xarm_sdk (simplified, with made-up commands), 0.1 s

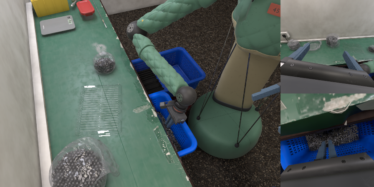R 521 -320 643, 23 -23 -95, -71 -71 0, 10. L 675 -34 1134, 58 -76 -30, -82 -54 -20, 110. Camera 1107 -196 1614, -57 -27 -78, -42 91 -1
right.set_servo_cartesian([520.6, -319.9, 642.9, -179.9, -19.0, -45.1])
right.set_gripper_position(75)
left.set_servo_cartesian([675.3, -33.8, 1134.3, -146.3, -68.7, -88.3])
left.set_gripper_position(850)

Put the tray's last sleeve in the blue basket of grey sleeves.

right.set_servo_cartesian([520.7, -319.6, 618.4, -179.8, -19.1, -45.0])
right.set_gripper_position(56)
left.set_servo_cartesian([675.2, -33.7, 1134.3, -146.2, -68.8, -88.5])
